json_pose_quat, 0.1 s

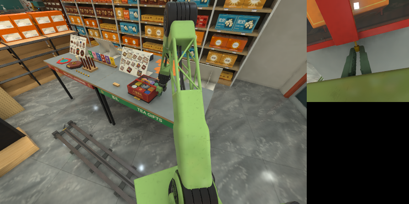R 818 -120 25, 11 9 -99, 63 -78 0, 11. Base. Head -16 43. Camera 19 172 746, 70 -20 -69, -28 -96 0
{"arm": {"position": [0.818, -0.120, 0.025], "rotation": [0.025, -0.940, -0.332, -0.069], "gripper": 0.011}, "base": [0.000, 0.000, 0.000], "head": [-0.280, 0.757]}

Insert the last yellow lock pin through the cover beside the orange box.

{"arm": {"position": [0.822, -0.118, 0.024], "rotation": [0.025, -0.940, -0.335, -0.065], "gripper": 0.008}}
